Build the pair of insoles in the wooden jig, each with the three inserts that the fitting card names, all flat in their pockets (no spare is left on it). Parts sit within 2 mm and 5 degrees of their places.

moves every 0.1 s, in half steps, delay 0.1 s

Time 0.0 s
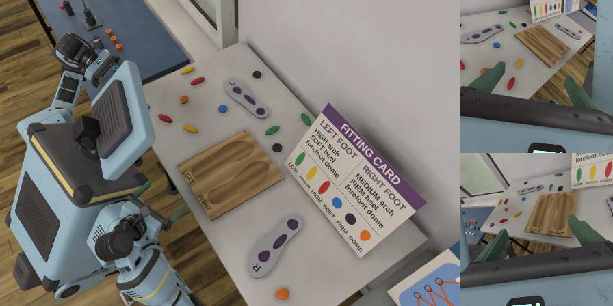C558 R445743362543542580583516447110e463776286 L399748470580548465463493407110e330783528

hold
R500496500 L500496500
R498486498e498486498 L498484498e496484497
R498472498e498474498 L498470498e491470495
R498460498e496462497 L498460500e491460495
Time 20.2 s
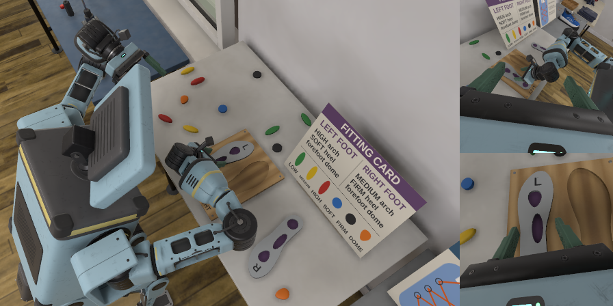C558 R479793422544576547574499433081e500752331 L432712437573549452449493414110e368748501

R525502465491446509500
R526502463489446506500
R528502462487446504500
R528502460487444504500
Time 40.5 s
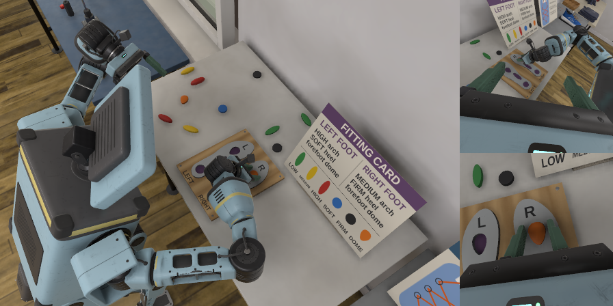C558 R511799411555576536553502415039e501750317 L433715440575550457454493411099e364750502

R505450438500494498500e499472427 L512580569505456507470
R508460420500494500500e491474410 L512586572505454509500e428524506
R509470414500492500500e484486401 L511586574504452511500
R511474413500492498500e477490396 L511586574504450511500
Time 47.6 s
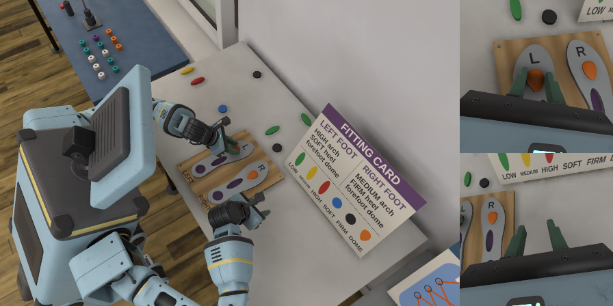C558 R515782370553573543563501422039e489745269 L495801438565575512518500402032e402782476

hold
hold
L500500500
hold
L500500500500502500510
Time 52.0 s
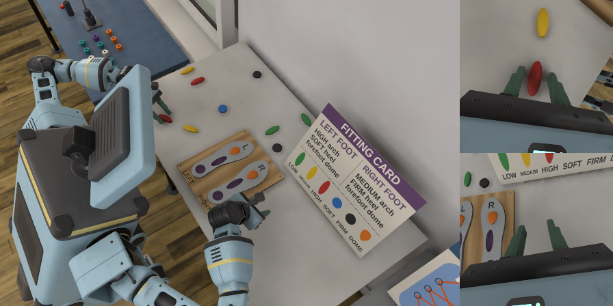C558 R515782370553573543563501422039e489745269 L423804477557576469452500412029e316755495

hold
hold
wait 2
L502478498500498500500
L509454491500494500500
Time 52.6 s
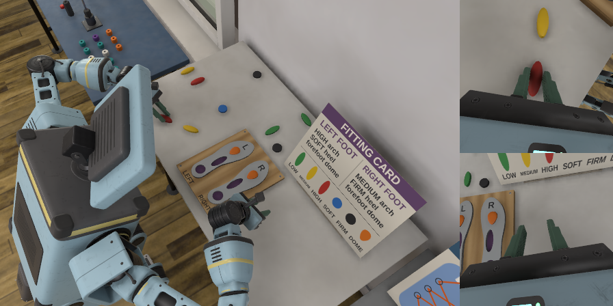C558 R515782370553573543563501422039e489745269 L423804477557576469453500412024e316754495

L530446472500484500500
L552450451500472500500e548532517
L568466437500464500500e582548522
L573484432500462498500e609564518
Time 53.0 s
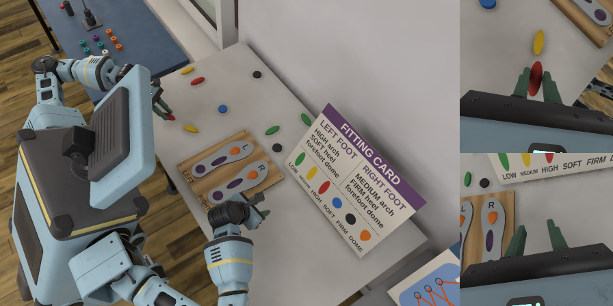C558 R515782370553573543563501422039e489745269 L432793470561576479467500406024e327761499

L573494430500460498500e630570509
L573496432500458498500e648566496
L573496432500458498500e661556479
L571496430500458500500e665546462
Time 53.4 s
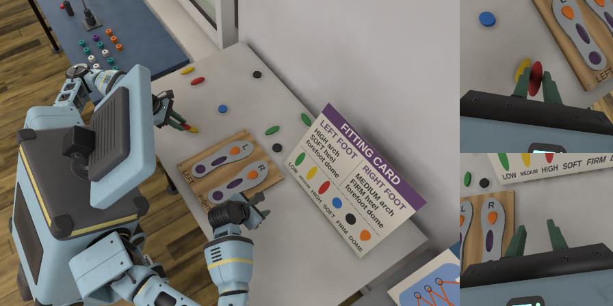C558 R515782370553573543563501422039e489745269 L448792455565576498496500400024e358775498

L569496429500458500500e666532444
L569496427500458500500e655516434
L567498427500460498500e643484432
L565502431500462498500e627450434
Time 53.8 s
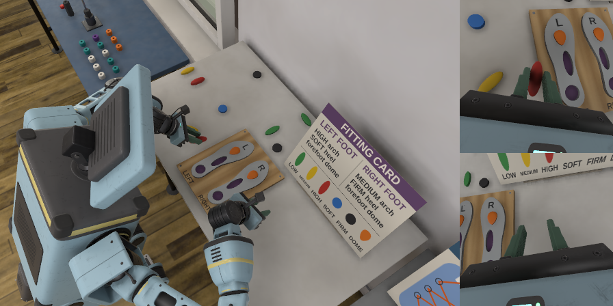C558 R515782370553573543563501422039e489745269 L464791439562576518528500404024e393778486

L562512438500464500500e606440439
L556520450500470500500e583444442
L541530470500480500500e550460463
L522530489500492500500e520476485
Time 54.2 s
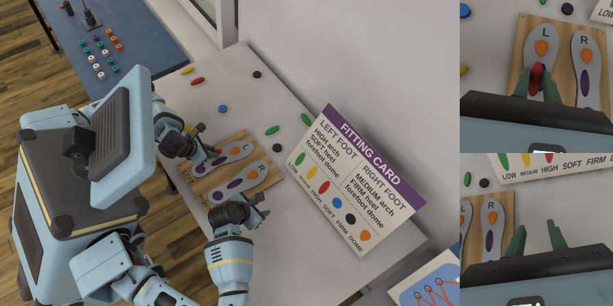C558 R515782370553573543563501422039e489745269 L477795427556576534551501414024e412766474

L508520499e505488497
L502508500498500500500
L500500500
L498500500500500500500
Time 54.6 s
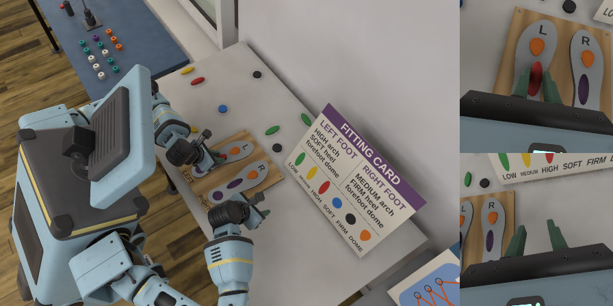C558 R515782370553573543563501422039e489745269 L479799427555576534553500415024e412765474

hold
L500508502e500496502
L500514502e497494506
L500510502e497496504
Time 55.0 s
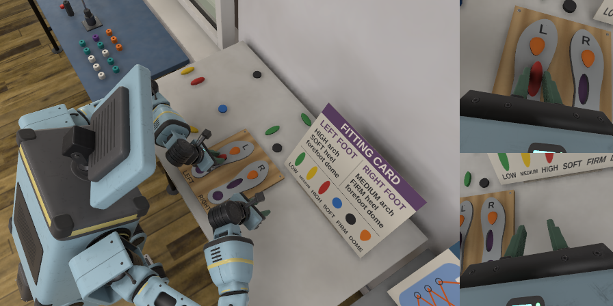C558 R515782370553573543563501422039e489745269 L479800427555576535553500415024e412764474

hold
hold
hold
L500502500e502494500
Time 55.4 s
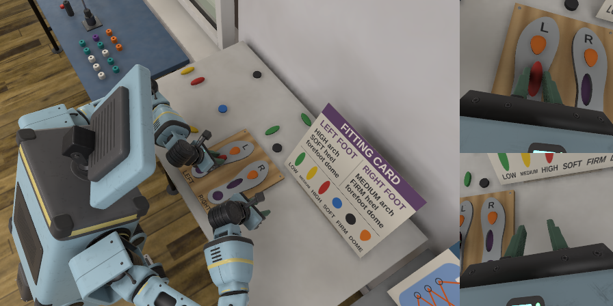C558 R515782370553573543563501422039e489745269 L479801427555576535553500415024e412764474

L502506500e502486502
L502508500e502486500
L500508500e499488504
L500506500e502492498
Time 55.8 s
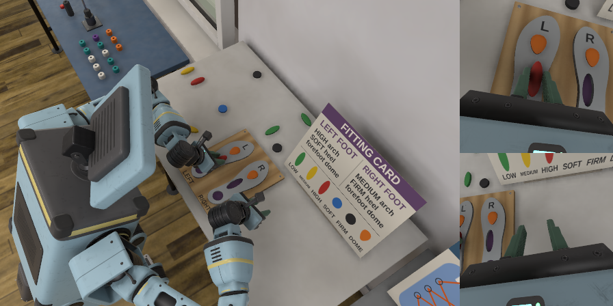C558 R515782370553573543563501422039e489745269 L479802427555576535553500415024e412761475

hold
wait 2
L500500500
L500500500500500500510
L500500500500500500508
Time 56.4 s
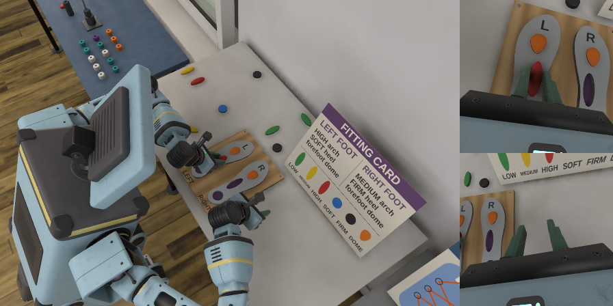C558 R515782370553573543563501422039e489745269 L479802427555576535553500415034e412761475

hold
hold
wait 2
L497478504500502500500
L490458513500508500500
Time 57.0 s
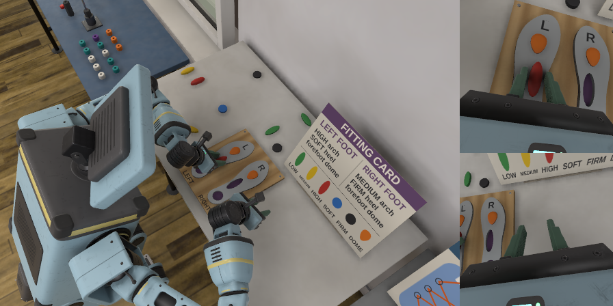C558 R515782370553573543563501422039e489745269 L479802427555576534553500415032e412760475

L475456535500524498500
L459462557500538498521
L449478571502546500500
L445490575502550498500
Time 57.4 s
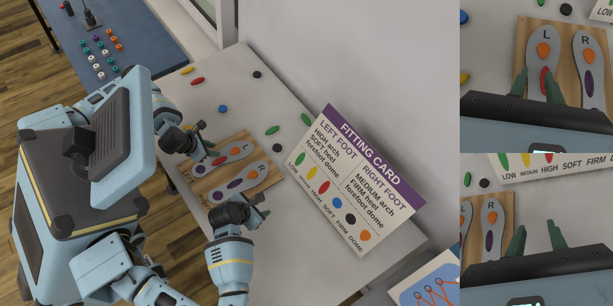C558 R515782370552573543563501422039e489745269 L472793436562575522534500406040e394755491

L443498572500552498500e344492572
L443500570498552500500e341488553
L443502570498550500500e347488534
L443506568500548498500e364482516
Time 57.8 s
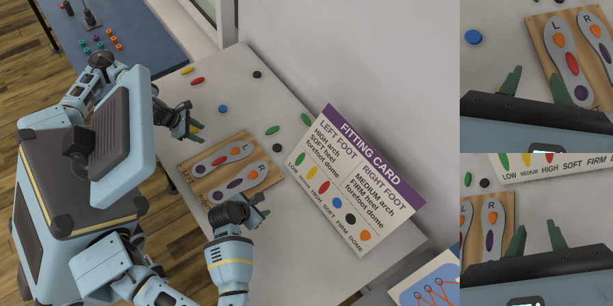C558 R515782370553573544563501422039e489745269 L459792452567574497495500400053e359753502

L451518561500544498500e392488504
L460532551498540498500e424500497
L477538533498528498500
L494538513500514500500
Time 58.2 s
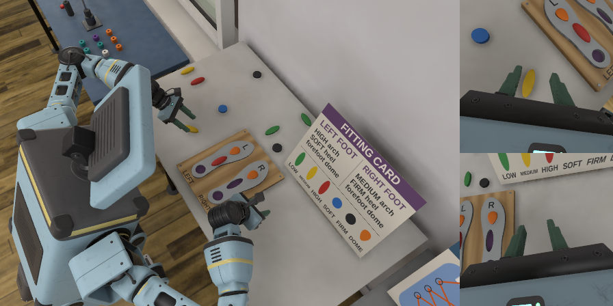C558 R515781370553573543563501422039e489745269 L449797464565571474463500407053e341753502

L502526502
hold
L500502500
hold
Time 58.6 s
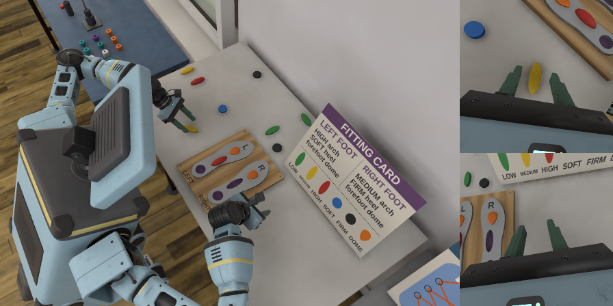C558 R515782370553573543563501422039e489745269 L449801465564572473462500408053e342754502

hold
L503506496500498500500
L507512495
L507516497
L502514498
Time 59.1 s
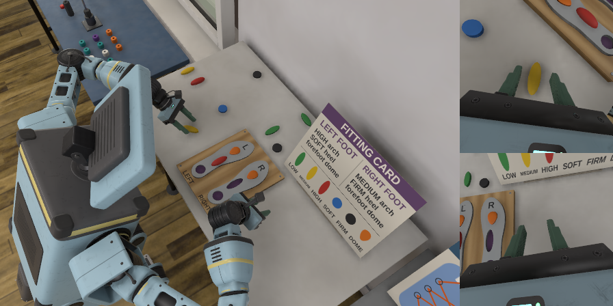C558 R515782370553573543563501422039e489745269 L450802464564572474462500407053e343755502

L500510500
L500506500
L500504500
hold
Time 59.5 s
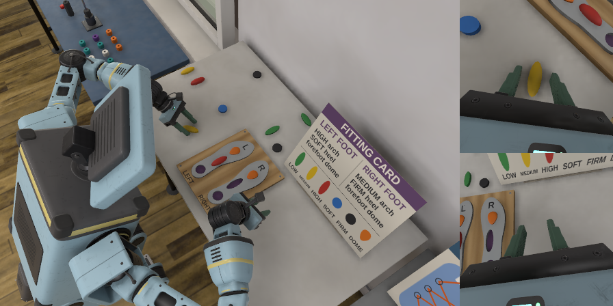C558 R515782370553573543563501422039e489745269 L450804464564572474462500407053e343755502

hold
L500500500500498500462
hold
hold
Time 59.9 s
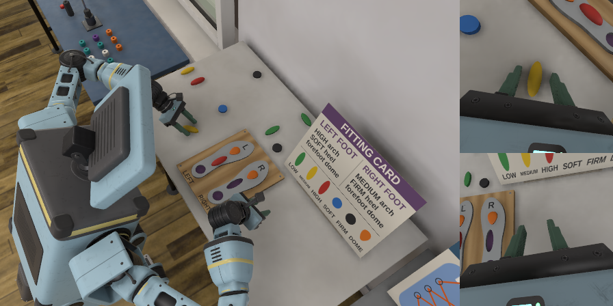C558 R515782370553573543563501422039e489745269 L450805464564572474463500407042e343755502

hold
hold
hold
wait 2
L502476498
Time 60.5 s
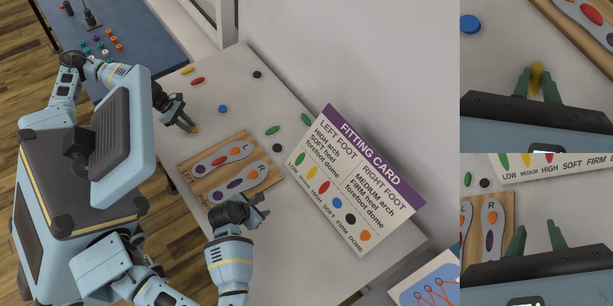C558 R515782370553573543563501422039e489745269 L450805464564572474463500407024e343755502

L507452491500496500500
L523446467500486500500
L539448441500476498500e571482500
L551466427502468500500
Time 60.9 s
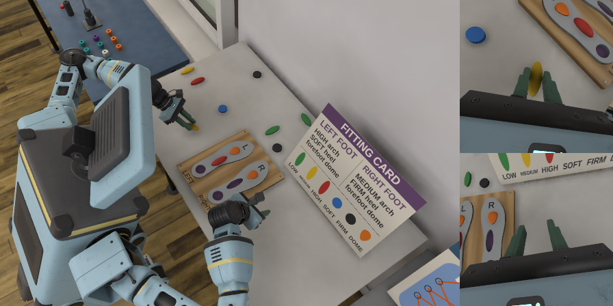C558 R515782370553573543563501422039e489745269 L454795459566572479470500405024e351752503

L556482419500464498500
L557492415498462498500
L555496417498462498500e642512454
L555498417500462498500e645504438
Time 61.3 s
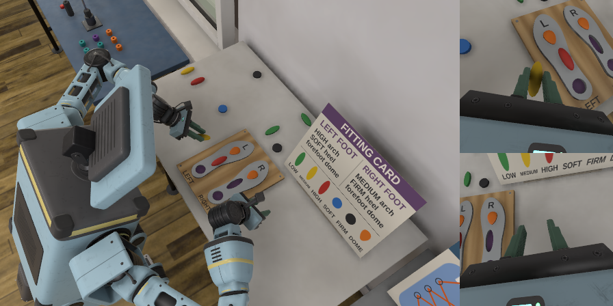C558 R515782370553573543563501422039e489745269 L466792441569572497496500400024e380754497

L555498415500464498500e638502425
L553496415500464498500e628500414
L551496417498464500500e616500402
L550500418498464500500e603502392
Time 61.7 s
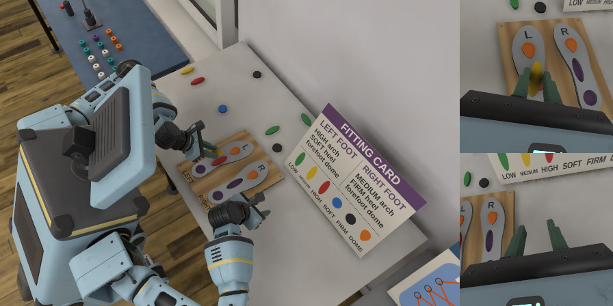C558 R515782370553573543563501422039e489745269 L480791421567572519527500404024e409754479

L550504418500466498500
L548512424500468498500
L544524438500472498500e555488399
L532532464500484500500e532484436
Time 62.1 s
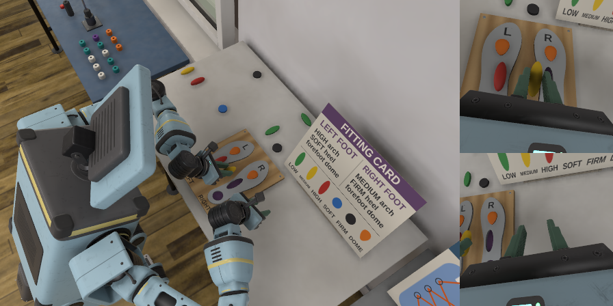C558 R515782370553573543563501422039e489745269 L490794407561572533548500413024e426754455

L518530487500494500500
L506520499
L502508500
hold
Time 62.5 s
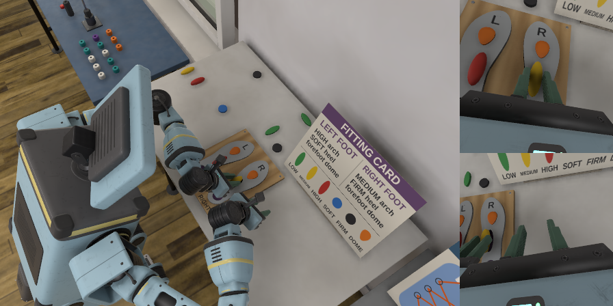C558 R515782370553573543563501422039e489745269 L494799404559572537553500415024e428755451

hold
L500506500500498500500
L502512500500496500500
hold
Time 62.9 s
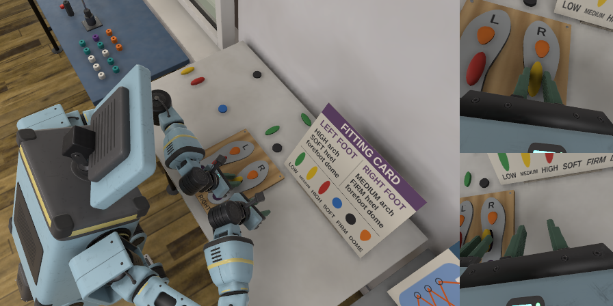C558 R515782370553573543563501422039e489745269 L494800403558572537554500416024e428756451

hold
hold
L498502500
L498506500
L500508500
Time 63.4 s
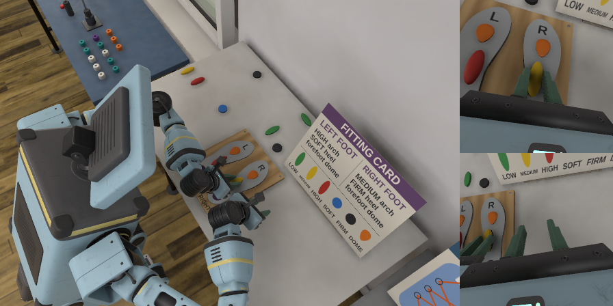C558 R515782370553573543563501422039e489745269 L494801403558572538555500416024e428756450

L500506500
L500506500
hold
L500500500
